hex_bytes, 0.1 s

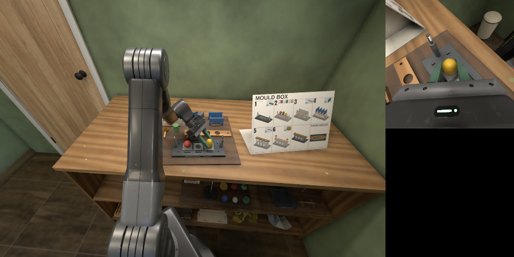R 82 582 537, 62 66 -41, -56 1 -83, 34. Base. Head -34 42. Camera 1489, 0 67 74, 100 0 0

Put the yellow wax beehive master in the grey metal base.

7E6800817800800800B6D800800800800800
